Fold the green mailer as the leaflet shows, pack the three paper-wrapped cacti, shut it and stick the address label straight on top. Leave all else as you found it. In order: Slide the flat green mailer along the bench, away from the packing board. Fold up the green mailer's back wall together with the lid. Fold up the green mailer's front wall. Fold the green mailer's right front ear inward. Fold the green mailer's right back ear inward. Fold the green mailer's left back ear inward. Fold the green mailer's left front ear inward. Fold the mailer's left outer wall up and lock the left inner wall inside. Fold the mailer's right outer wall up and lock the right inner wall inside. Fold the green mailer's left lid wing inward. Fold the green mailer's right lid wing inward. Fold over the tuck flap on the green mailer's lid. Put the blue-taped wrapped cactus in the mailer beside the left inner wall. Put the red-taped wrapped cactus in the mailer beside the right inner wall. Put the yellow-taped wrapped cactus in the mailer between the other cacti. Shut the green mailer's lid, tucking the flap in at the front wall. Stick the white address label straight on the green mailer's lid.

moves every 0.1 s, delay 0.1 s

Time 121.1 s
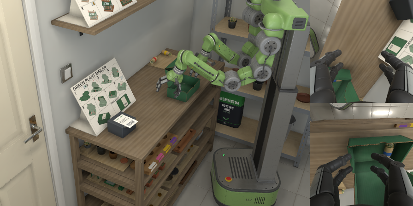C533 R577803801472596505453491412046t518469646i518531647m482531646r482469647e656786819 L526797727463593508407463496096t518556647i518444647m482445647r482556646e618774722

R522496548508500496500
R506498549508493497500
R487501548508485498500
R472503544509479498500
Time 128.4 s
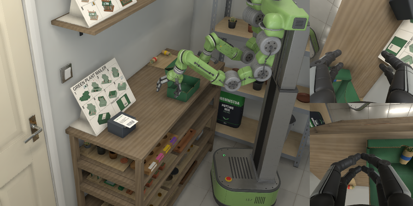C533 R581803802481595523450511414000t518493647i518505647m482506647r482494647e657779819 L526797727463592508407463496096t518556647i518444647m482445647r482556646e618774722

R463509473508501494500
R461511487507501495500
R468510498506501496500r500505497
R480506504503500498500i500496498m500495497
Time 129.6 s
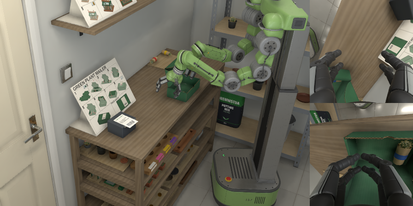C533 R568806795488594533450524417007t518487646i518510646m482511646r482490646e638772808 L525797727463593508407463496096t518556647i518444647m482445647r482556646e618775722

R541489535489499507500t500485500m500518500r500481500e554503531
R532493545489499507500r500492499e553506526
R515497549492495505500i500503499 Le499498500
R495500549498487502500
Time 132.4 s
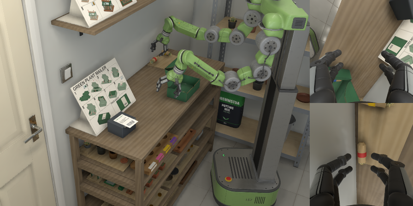C533 R513809884466594508585535461047t518468646i518531646m482532647r482468647e605756847 L526797727463592508407463496096t518556647i518444647m482445647r482556646e618775722

R492532501t500502500i500498500m500498500r500502500
R492526501t500506499i500491498m500491498r500509498
R496515500t500499501i500503501m500502501r500498501
R500504499i500503501
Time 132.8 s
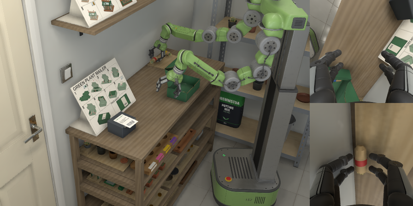C533 R509822884466594508585534460035t518474646i518525645m482525646r482475646e601757848 L526797727463593508407463496096t518556647i518444647m482445647r482556646e618775722

Rm500505501
Rr500498500
hold
R501499500
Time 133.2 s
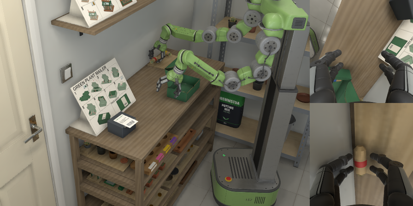C533 R509822884466594508585534460042t518471647i518529647m482529647r482471647e601757848 L526797727463592508407463496096t518556647i518444647m482445647r482556646e618775722

hold
hold
R502498500
hold
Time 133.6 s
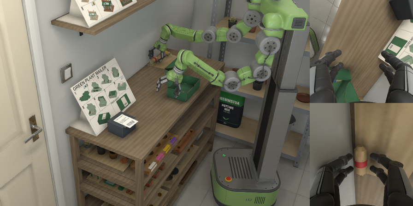C533 R509822885466594508585534460042t518471647i518529647m482530647r482471647e601757848 L526797727463593508407463496096t518556647i518444647m482445647r482556646e618775722

hold
hold
R500501499t500506500i500495500m500494500r500505500
R500502499
R500501499t500506500i500495500r500505500
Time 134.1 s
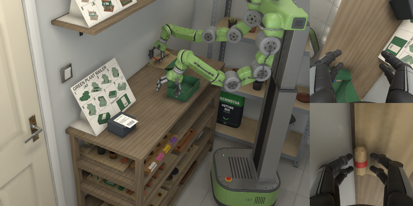C533 R509823885466594508585534460037t518474647i518527647m482527647r482473647e601757848 L526797727463593508407463496096t518556647i518444647m482445647r482556646e618775722

R501500499t500501500i500495500m500494500r500505500
Ri500495500m500494500r500505500
Ri500499500m500494500r500505500
Rt500504499i500497499m500497499r500503499
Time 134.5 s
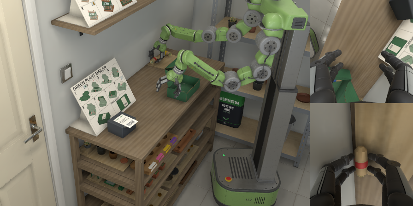C533 R509823885466594508585534460031t518475647i518523647m482521647r482477647e601757848 L526797727463592508407463496096t518556647i518444647m482445647r482556646e618775722

Rt500508498i500492497m500493497r500509497
Rt500511496i500487495m500488495r500514495
Rt500511496i500486495m500487495r500514495
R503497498i500487496
R507486496t500510497
R511473493500502500500
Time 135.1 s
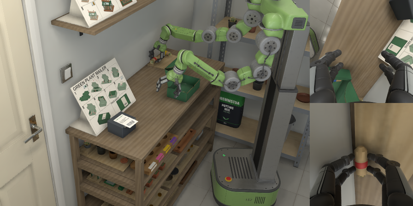C533 R509823884466594508585534460028t518477646i518522646m482521646r482478646e601757848 L526797727463593508407463496096t518556647i518444647m482445647r482556646e618775722

R519465486498509501500
R527464479495517501500
R533474472494521501500
R537485467493523501500
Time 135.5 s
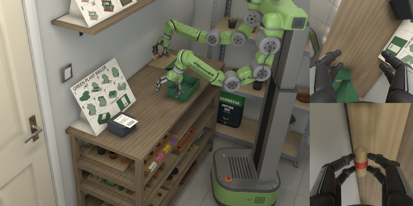C533 R516810879466594509578534448028t518477646i518522646m482521646r482478646e609761843 L526797727463593508407463496096t518556647i518444647m482445647r482556646e618775722

R539493465493523501500
R539495464493523501500
R539497464493523501500
R539497464493523501500
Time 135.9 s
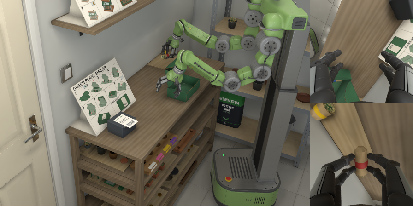C533 R535806863467594512551528419028t518477646i518522646m482521646r482478646e628770831 L526797727463593508407463496096t518556647i518444647m482445647r482556646e618775722

R539497464493523501500
R539496464493523501500
R539496464493523501500
R539497464493523500500
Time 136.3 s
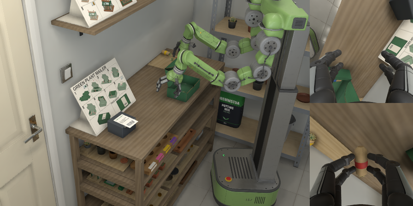C533 R552804848469594514520521404028t518477646i518522646m482521646r482478646e643775824 L526797727463593508407463496096t518556647i518444647m482445647r482556646e618775722

R539498464493523500500
R539497465493524501500
R539497465492524501500
R539497464492523501500
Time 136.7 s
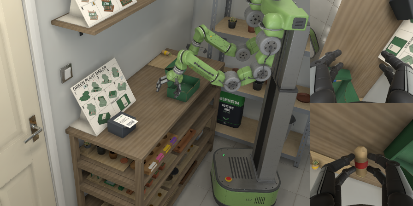C533 R567803834472595515490512401028t518477646i518522646m482521646r482478646e654776821 L526797727463593508407463496096t518556647i518444647m482445647r482556646e617775722

R537498462493523501500e526498501
R532498459494522500500e518497504
R518499455499515498500
R502500450504508496500
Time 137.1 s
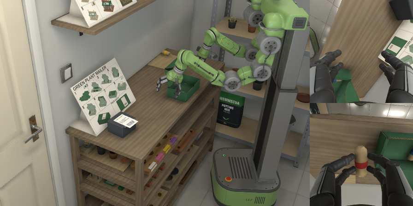C533 R583802816476596515454503411028t518477646i518522646m482521646r482478646e665775822 L526797727463592508407463496096t518556647i518444647m482445647r482556646e618774722

R487501449507504494500
R477503453509502494500
R467507466509502494500
R460511480508502494500
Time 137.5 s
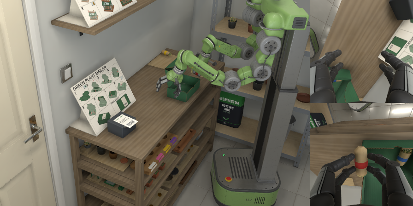C533 R577803796485595529450518415028t518477646i518522646m482521646r482478646e646769812 L526797727463593508407463496096t518556647i518444647m482445647r482556646e618774722

R464511493507501496500
R473508502505500498500
R487504504
R497500503
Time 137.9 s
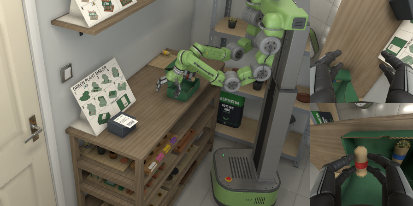C533 R563808793492592538450530419028t518477646i518522646m482521646r482478646e634768806 L526797727463593508407463496096t518556647i518444647m482445647r482556646e618775722

hold
Re500491500
Re499491500
R500500500
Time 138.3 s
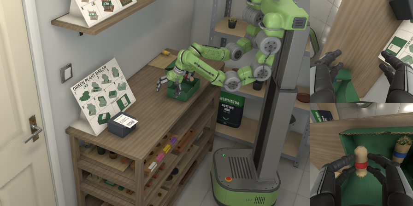C533 R563808793491592538450529418028t518477646i518522646m482521646r482478646e634767806 L526797727463592508407463496096t518556647i518444647m482445647r482556646e618774722

hold
R501500501 Le496505500
R502506501
R502513502
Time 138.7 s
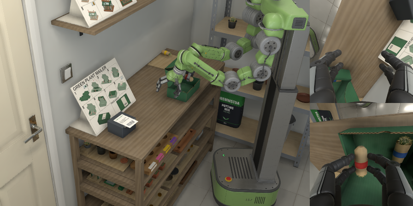C533 R562809793491592538450529418028t518477646i518522646m482521646r482478646e634768806 L526797727463593508407463496096t518556647i518444647m482445647r482556646e617776722

R503518503
R504522504
R504523505
R503522505500500500500
